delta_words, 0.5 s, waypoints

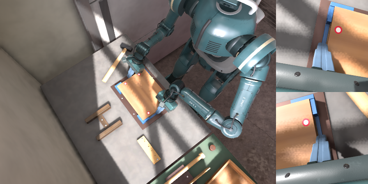R -108 1144 593, -41 86 -29, -58 0 81, 0. L 57 1145 367, -41 86 -30, -59 0 81, 0. Base. Camera 1185, -5 92 39, 100 5 0

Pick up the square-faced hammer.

R left 14 up 41 away 35 tipaway 2 ccw 4 tipright 2 open 17 L right 5 up 37 near 48 cw 4 open 15 B500500500
